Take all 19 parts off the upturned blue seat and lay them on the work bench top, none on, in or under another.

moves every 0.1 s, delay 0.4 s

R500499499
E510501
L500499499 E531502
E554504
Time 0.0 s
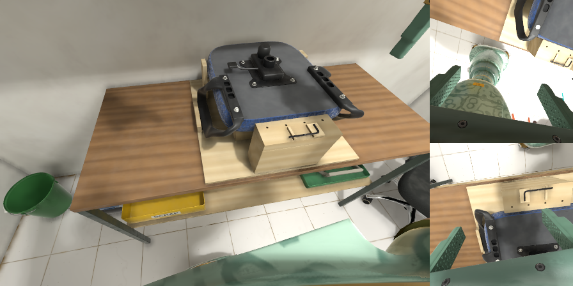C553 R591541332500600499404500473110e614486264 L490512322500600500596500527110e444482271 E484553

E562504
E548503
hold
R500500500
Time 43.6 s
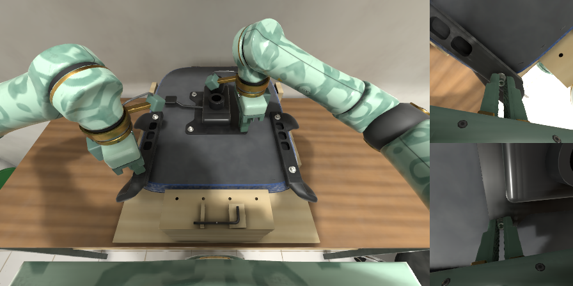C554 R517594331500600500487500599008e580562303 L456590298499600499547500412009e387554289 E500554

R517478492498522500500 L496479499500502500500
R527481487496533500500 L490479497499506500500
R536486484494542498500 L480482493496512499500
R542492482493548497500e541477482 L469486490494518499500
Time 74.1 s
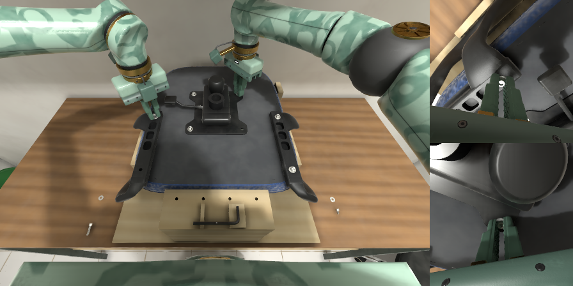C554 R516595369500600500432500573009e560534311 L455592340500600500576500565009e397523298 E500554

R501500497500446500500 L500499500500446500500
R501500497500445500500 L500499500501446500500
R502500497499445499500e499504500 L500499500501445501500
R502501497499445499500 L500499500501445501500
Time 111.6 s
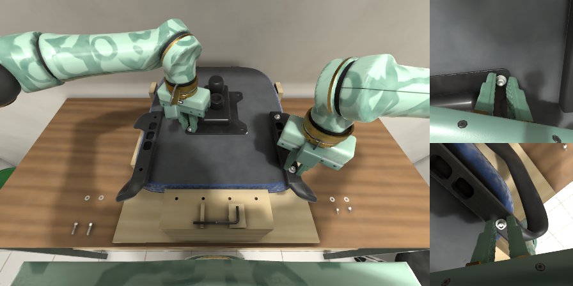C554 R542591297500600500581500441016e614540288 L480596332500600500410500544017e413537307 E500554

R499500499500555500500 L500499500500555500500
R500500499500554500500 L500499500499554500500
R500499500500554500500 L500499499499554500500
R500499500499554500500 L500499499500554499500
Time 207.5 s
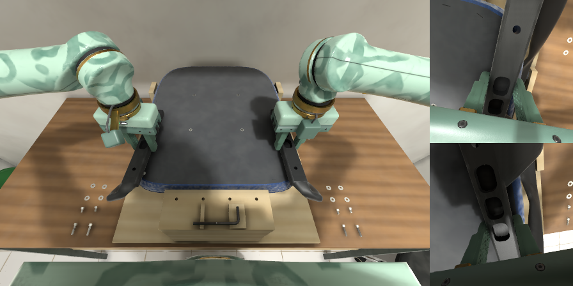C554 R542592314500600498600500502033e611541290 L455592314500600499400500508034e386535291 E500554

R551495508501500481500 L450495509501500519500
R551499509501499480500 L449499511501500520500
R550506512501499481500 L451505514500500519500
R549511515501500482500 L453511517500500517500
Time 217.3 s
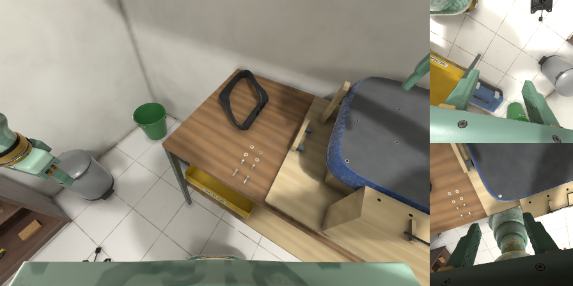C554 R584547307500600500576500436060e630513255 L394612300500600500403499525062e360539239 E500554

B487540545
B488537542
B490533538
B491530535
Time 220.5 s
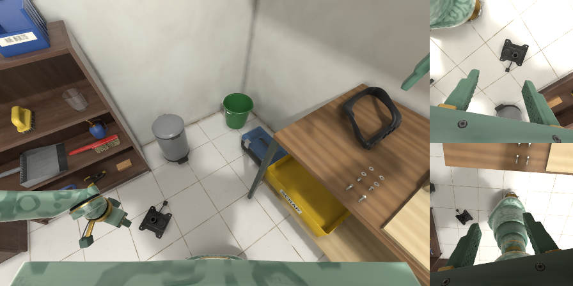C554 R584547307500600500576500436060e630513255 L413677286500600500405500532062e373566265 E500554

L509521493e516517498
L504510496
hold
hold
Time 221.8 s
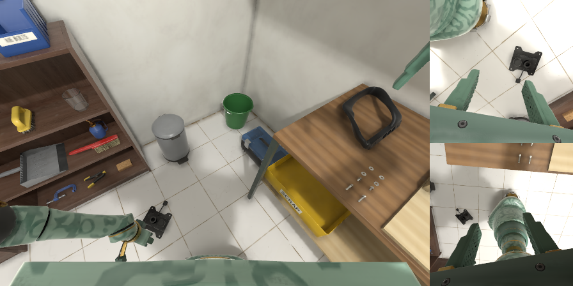C554 R581548310500600500577500437060e628512258 L426706277500600500406500535062e390588267 E500554

R454519532501493500500
R454519532501493500500
R454519532501493501500
R456518531501493501500e461507530
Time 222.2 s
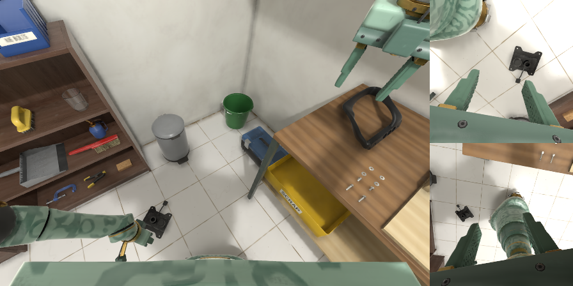C554 R563556322500600499583499445060e618508275 L426706277500600499406500535062e390588267 E500554

R460517528501494500500
R470512521501496500500
R481508513502497500500
R491503506
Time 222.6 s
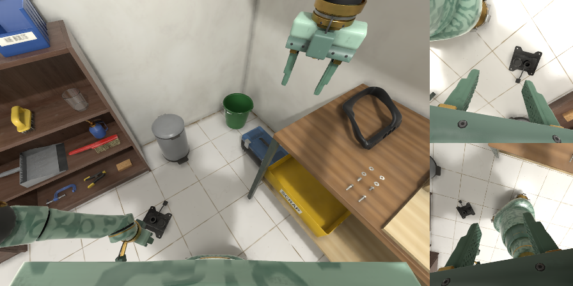C554 R543564336500600499589499454060e601510293 L426706277500600499406500535062e390588267 E500554

R498500501
hold
R500500500500500501500
R500499500
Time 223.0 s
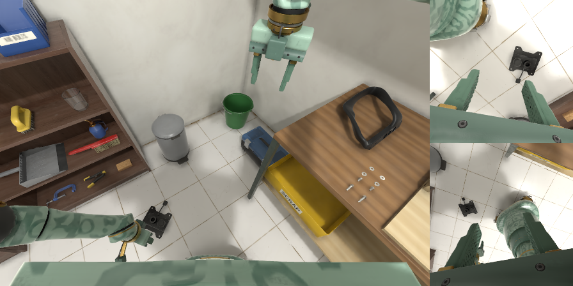C554 R529570345501600499592499461060e587513301 L426705277500600499406500535062e390588267 E500554

hold
hold
R500502499 L500502500
R500506500e501509502 L500505500e498508494
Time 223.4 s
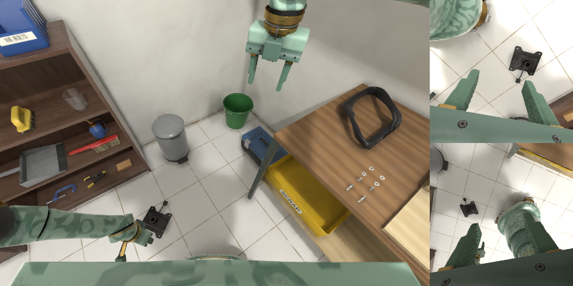C554 R528571346500600500592500461060e587513302 L426705277500600499406500535062e390588267 E500554

R500510500e502516504 L500509499e496513491
R500513500e502519504 L500512499e496516493
R500515500e502521505 L500515500e496519494
R500519500e503524506 L500519499e497523495
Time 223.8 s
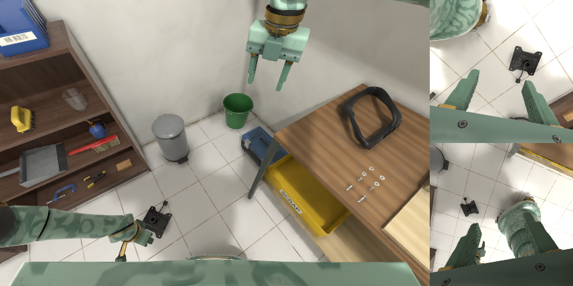C554 R528571346500600500592500461060e587514302 L426706277500600500406500535062e390588267 E500554

R501523500499500500500e503525506 L500522499e498525495
R500526500e503527507 L500525500e500526495
R500523500e503525506 L500524499e500525496
R500521499e503523506 L500521499e499523499
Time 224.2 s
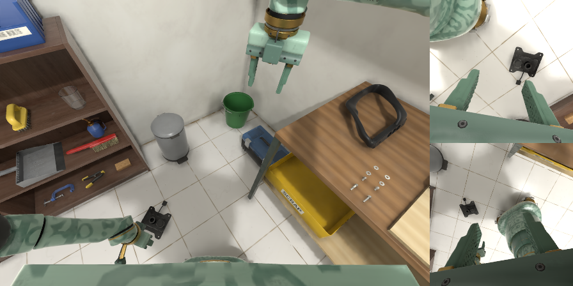C554 R528571344500600500592500461060e588516302 L426706275500600499406500535062e389590262 E500554

R500519499e503522506 L500519500e499519506
R500520500e503521506 L500520500499500500500e500518511
R500520500e503521506 L500521498e500519512
R500520500e503523507 L499522495499500500500e500520509
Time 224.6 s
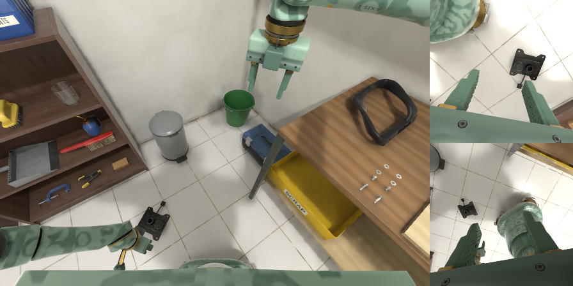C554 R528573340500600499592500461060e590519301 L426707271500600499406500535062e388592256 E500554

R500519500e503521506 L499522494498500500500e500521505
R500518499e502520506 L500521494498500500500e499521504
R500520499e502521507 L500523492497500500500e500523504
R500520500e502521507 L500523492497500500500e500523503
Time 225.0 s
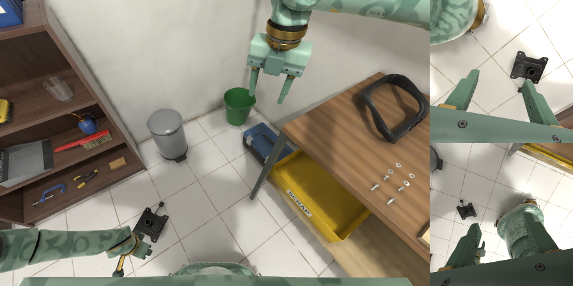C554 R528573337500600499592500461060e591519299 L426707267500600498406501535062e388592256 E500554

R500519500e502521507 L500522492498500500500e499522503
R500520499e502522507 L500523491497500500500e500523503
R500520499e502522507 L500523491497500500500e500523503
R500519500e502520507 L500521491497500500500e499522503
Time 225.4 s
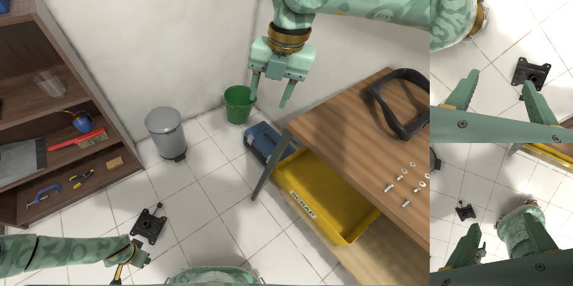C554 R528573332500600499592500461060e593520298 L425708259500600495406502535062e388592254 E500554

R500520500e502521508 L500522491497500500500e500523503
R500520500e502521508 L500523491497500500500e500523503
R500520499499500500500e502521508 L500523490497500500500e501524503
R500519499e502521508 L500522490497500500500e500523503
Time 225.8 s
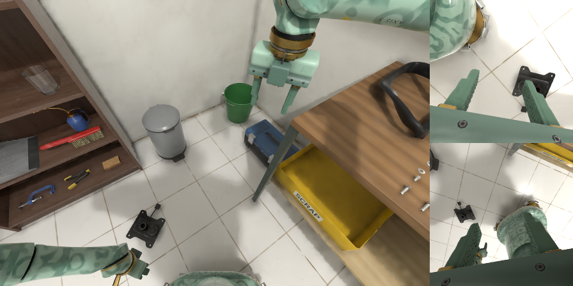C554 R528572327500600499592500461060e594520296 L426709251500600490406503535062e388593250 E500554

R500520500e503521508 L500522489497500500500e500523503
R500519500e503520508 L500520490497500500500e499522503
R500519499e502520508 L500520490497500500500e499522503
R500519499e502520508 L500521490497500500500e500522503
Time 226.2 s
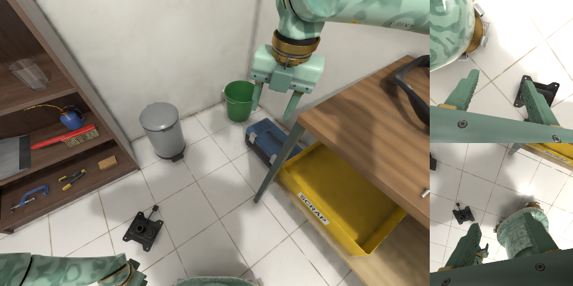C554 R528572322500600499592500461060e595520294 L426710242500599486406505534062e388594246 E500554

R500519499e502521508 L500521489497500500500e500523502
R500519500e502521508 L500521489496500500500e500523502
R500520499e502520508 L500521488496500500500e500523503
R500519499e502520508 L501520488497500500500e500523503
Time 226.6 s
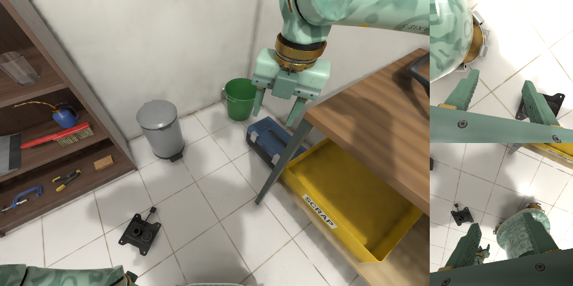C554 R528571317500600499592500461060e597519292 L426710232500598481406507534062e388594242 E500554

R500519499e502520508 L500519489497500500500e499522503
R499519499e502520509 L499519488496500500500e499522503
R499519499501500500500e502520509 L500519488496500500500e499522503
R500517499e502518508 L500517489497500500500e498521503
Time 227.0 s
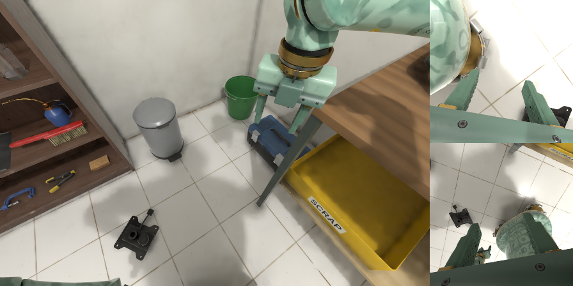C554 R529570311500600499592500461060e598519290 L426710221500597475406509534062e388594238 E500554

R500514499e502517508 L500514491498500500500e496519503
R500510499e501512506 L500510493498500500500e497514502
R500506499e500507504 L500507495e500509501
R500502498e500503502 L500503497e501504500
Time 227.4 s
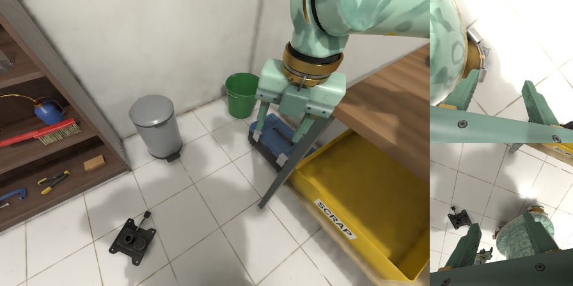C554 R528569305500600499592500461060e599517288 L426708210500595470406511533062e388594233 E500554

hold
hold
hold
hold
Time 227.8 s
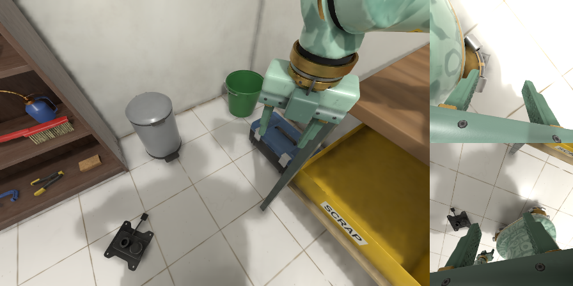C554 R528566300500600500592500461060e600515286 L426706202500594467406512533062e387593229 E500554

L501501500499500499500
L502501500498500498500
L502500501498501498500e500500499
L504500503497501496500e499500497
L505500505497500495500e499500498
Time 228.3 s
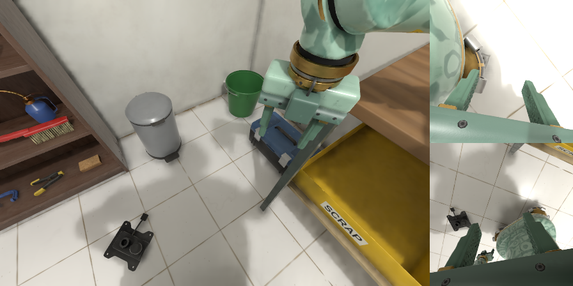C554 R528566300500600500592500461060e600515286 L426706202500595467406512533062e387593229 E500554

L507501507497499493500e500500499
L509501510497499491500e500500499
L511500514499499490500e499500498
L511500519501498488500e499499498
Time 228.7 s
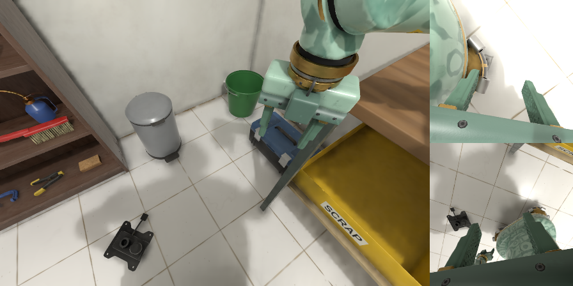C554 R528566300500600500592500461060e600515286 L427706203504593464407517533062e387593229 E500554

L513500523502497487500e499499498
L517500525505497486500e500501498
L525498522507497484500e502502499
L531497520510497483500e503503499
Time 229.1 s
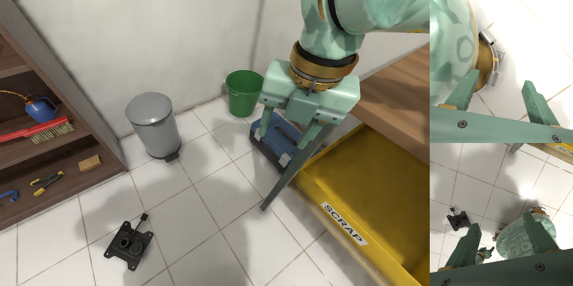C554 R528566300500600500592500461060e600515286 L431706207516591461410529531062e387593229 E500554

L532497521512496484500e505504498
L528499523514495487500e505504498
L522500526516494491500e505504498
L515502525516494495500e505504498
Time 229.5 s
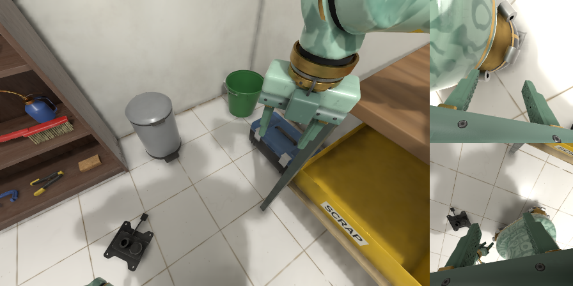C554 R528566300500600500592500461060e600515286 L438706218537587468416546530062e387593228 E500554

L509504523515495500500e506505498
L503507520514495504500e506505498
L498509516513495507500e506505498
L491511511510497511500e506505498
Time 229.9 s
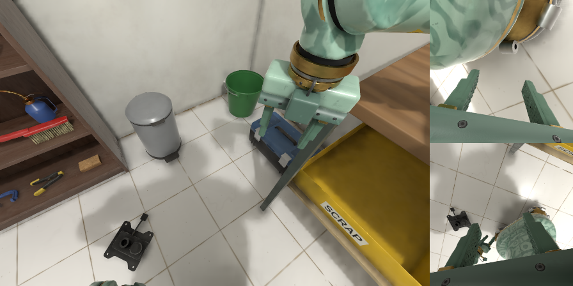C554 R528566300500600500592500461060e600515286 L450706228555583489424555535062e389595228 E500554

L486513505507499514500e506505498
L483513500504500515500e506504498
L481513495502501516500e506504499
L481511490499502515500e506504499
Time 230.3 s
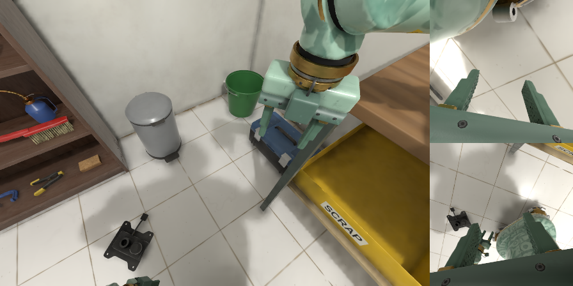C554 R528566300500600500592500461060e600515286 L452709238551585511419543540062e392597227 E500554

L481510487497504514500e505503499
L483508485495504514500e505503500
L485506484494504512500e504503500
L487504484494505510500e504502500
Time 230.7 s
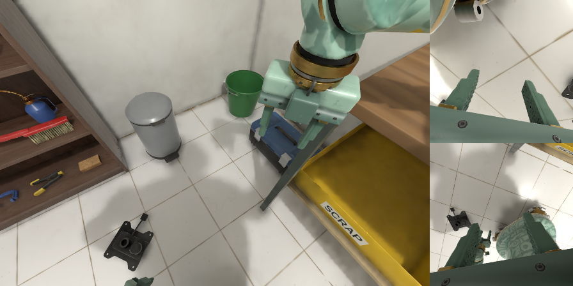C554 R528566300500600500592500461060e600515286 L445715238530594518412520543062e394599226 E500554

L489503484494504509500e503502500
L492502487495503507500e503502500
L494501490495503504500e502501500
L496500493497502503500e501500500
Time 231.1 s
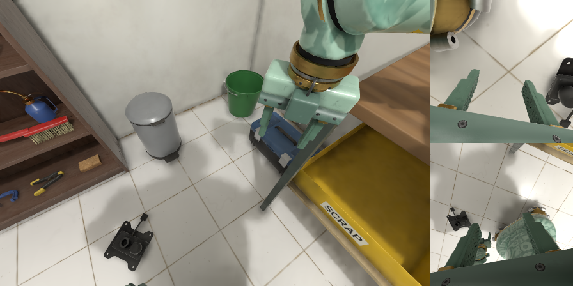C554 R528566300500600500592500461060e600516286 L437719232511599510412505548062e396600226 E500554

L499500496
hold
hold
hold
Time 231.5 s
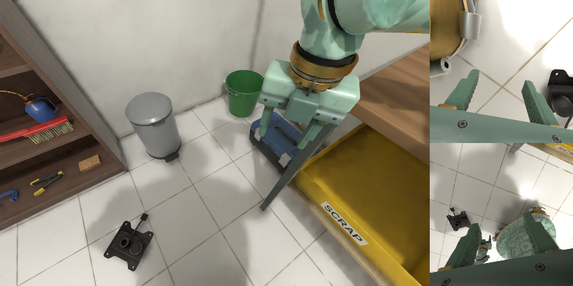C554 R528566300500600500592500461060e600516286 L433720226501600501415501552062e397601226 E500554

hold
hold
L500500501
hold
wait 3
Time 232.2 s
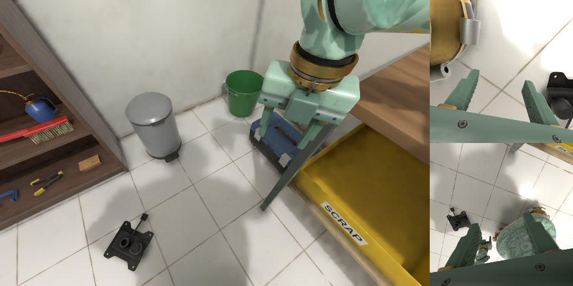C554 R528566300500600500592500461060e600516286 L433720225500600500415500553062e398601226 E500554

B501500501
B503501502
B505501502
B507501503
B509502504
B510502505
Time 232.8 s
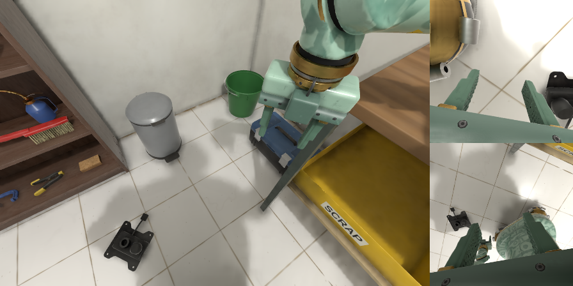C554 R528566300500600500592500461060e600516286 L433720225500600501415500553062e398601226 E500554

B512502506
B513503506
B515503506
B516503507
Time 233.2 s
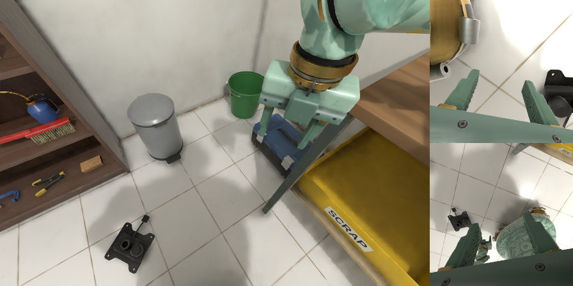C554 R528566300500600500592500461060e600516285 L433720225500600500415500553062e398601225 E500554

B517504509
B518504509
B519504509
B520504509
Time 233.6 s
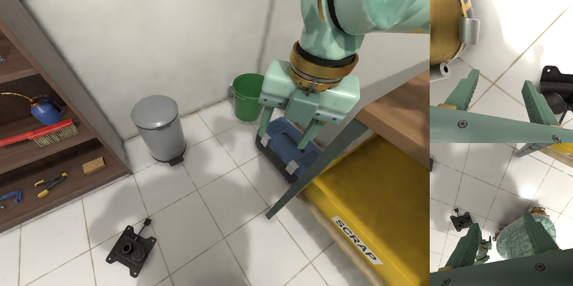C554 R528566300500600500592500461060e600516285 L433720225500600501415500553062e398601225 E500554

B520504510
B521505510
B522505510
B522505510
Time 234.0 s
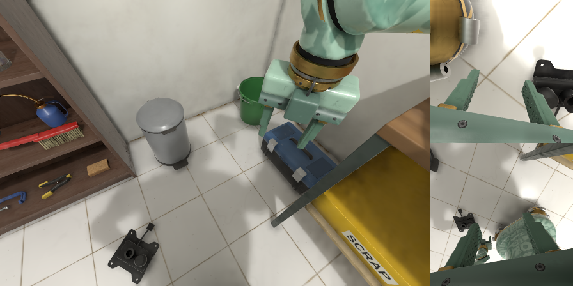C554 R528566300500600500592500461060e600516284 L432720225500600500415500553062e398601225 E500554

B522505511
B522505511
B522504511
B522504510
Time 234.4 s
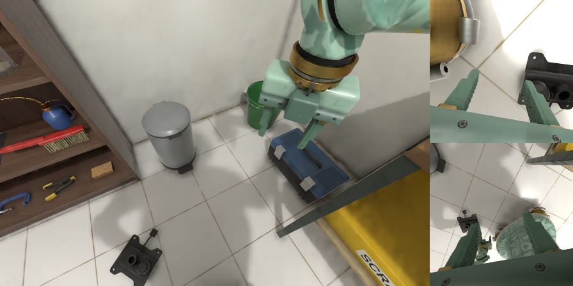C554 R528566300500600500592500461060e600516284 L433720225500600500415500553062e398601225 E500554

B522505510
B521505510
B520504510
B519504509
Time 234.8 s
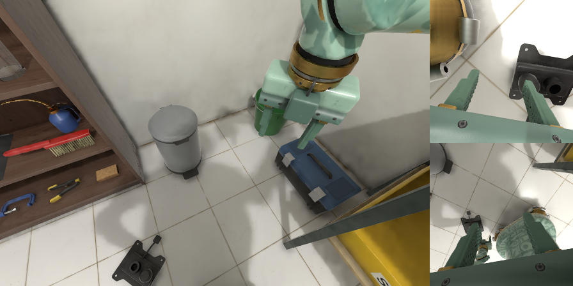C554 R528566300500600500592500461060e600516284 L433720225500600500415500553062e398601225 E500554

B518504509
B518504508
B517503508
B515503507
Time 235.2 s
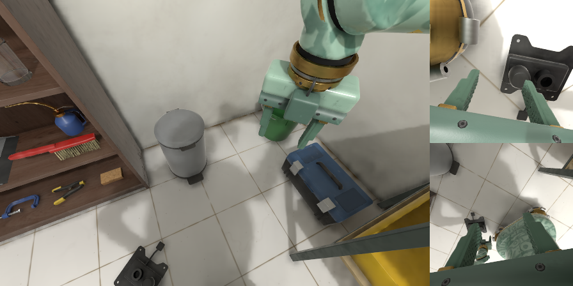C554 R528566300500600500592500461060e600515284 L433720225500600500415500553062e398601225 E500554

B513503507
B512503506
B511502505
B509502504
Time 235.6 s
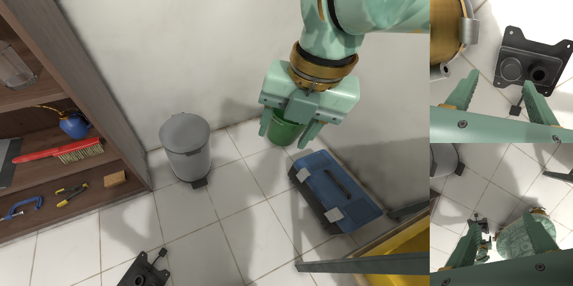C554 R528566300500600500592500461060e600515285 L433720225500600500415500553062e398601225 E500554

B507501503
B506501503
B504501502
hold
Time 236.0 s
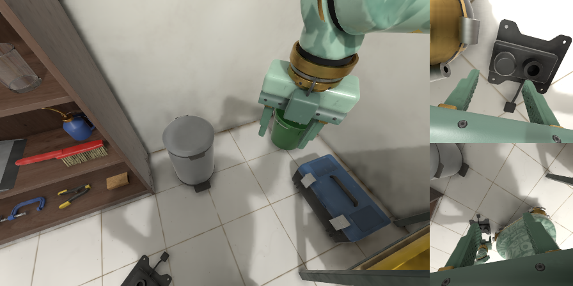C554 R528566300500600500592500461060e600515285 L433720225500600500415500553062e398601225 E500554

hold
hold
hold
L500504500
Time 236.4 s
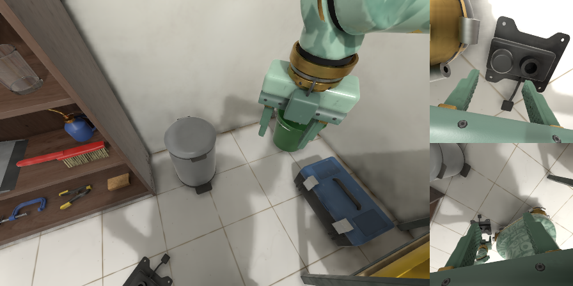C554 R528566300500600499592500461060e600515286 L433720225500600500415500553062e398601226 E500554

L500509501
L500517501
L500521501500501500500
L500514500
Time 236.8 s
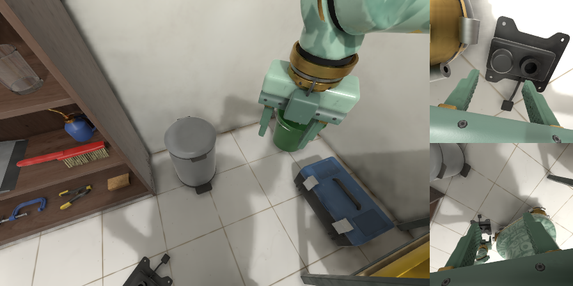C554 R528566300500600500592500461060e600516286 L433720225500600500415500553062e398601226 E500554

Le506502508
L499501500
L500509501
L500519500
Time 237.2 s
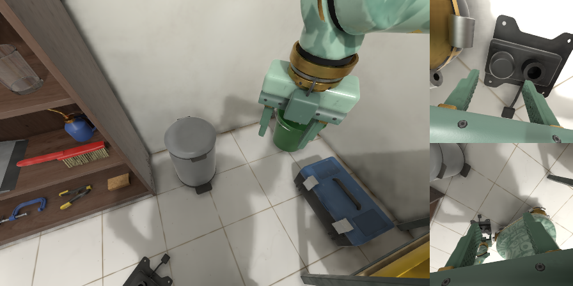C554 R528566300500600500592500461060e600516286 L433728225500600500416500554062e405605226 E500554

L500521500
L500518500500501500500
L500513500
L499509500
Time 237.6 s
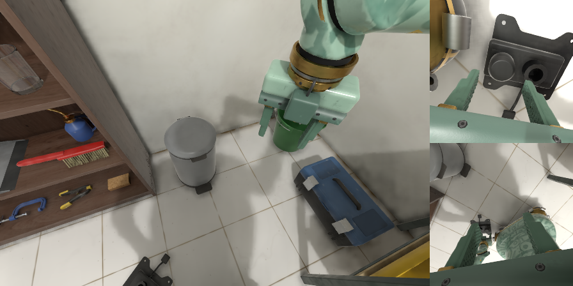C554 R528566300500600500592500461060e600516286 L433731226500600500416500554062e409607228 E500554

L499506498499500501500
L500503500500500501500e531503493
L501501502501500500500e519501495
L500500500e503500499
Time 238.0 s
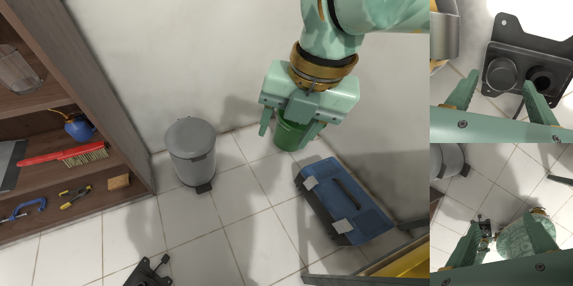C554 R528566300500600500592500461060e600516286 L433739226501600500416500554062e424611226 E500554

Le496500501
L499499501
Le499500500
hold
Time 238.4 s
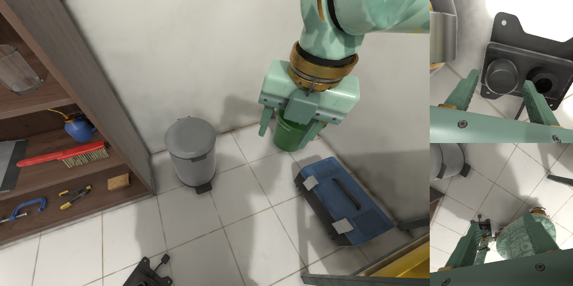C554 R528566300500600500592500461060e600515286 L433740226500600500416500554062e435612224 E500554

hold
hold
hold
L500500500500500500460
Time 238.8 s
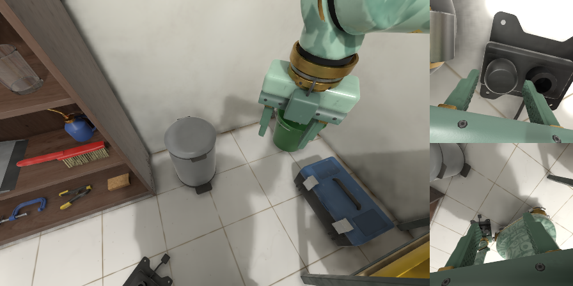C554 R528566300500600500592500461060e600516286 L433740226500600500416500554062e434612225 E500554

L500500500500500500460
L500500500500500500460
L500500500500500500490
L500501500500500500463e500500500
Le501500500
